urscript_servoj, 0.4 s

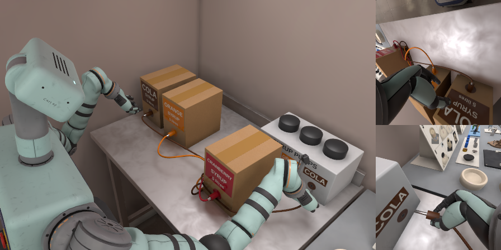R joints 56 18 1 67 31 -104 145, 706 -283 54, 57 34 -75, 2 -92 -40, 5, tips 8 26 104, 14 49 105, 5 38 52. L joints 24 34 25 133 99 -137 -48, 462 371 165, 77 42 -48, -9 82 57, 24, tips 13 -14 105, 13 -65 105, 5 -37 62. Torso joints 213. Base. Camera 28 -587 828, 47 65 -60, 81 -59 0
servoj([0.9816, 0.3169, 0.0162, 1.1705, 0.5380, -1.8185, 2.5329]) # right
rq_move(239) # right
set_thumb([0.008, 0.026, 0.104]) # right
set_index([0.014, 0.049, 0.105]) # right
set_middle([0.005, 0.038, 0.052]) # right
servoj([0.4175, 0.5882, 0.4343, 2.3193, 1.7300, -2.3908, -0.8292]) # left
rq_move(178) # left
set_thumb([0.013, -0.014, 0.105]) # left
set_index([0.013, -0.065, 0.105]) # left
set_middle([0.005, -0.037, 0.062]) # left
set_torso([0.213])
set_base([0.000, 0.000, 0.0000])

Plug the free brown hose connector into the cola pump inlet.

servoj([1.0190, 0.2886, 0.0349, 1.1222, 0.5817, -1.8371, 2.5022]) # right
rq_move(255) # right
set_thumb([0.014, 0.050, 0.095]) # right
set_index([0.017, 0.027, 0.095]) # right
servoj([0.4169, 0.5886, 0.4349, 2.3201, 1.7312, -2.3906, -0.8288]) # left
rq_move(179) # left
set_thumb([0.014, -0.015, 0.104]) # left
set_index([0.013, -0.064, 0.105]) # left
set_base([0.000, 0.000, 0.0007])
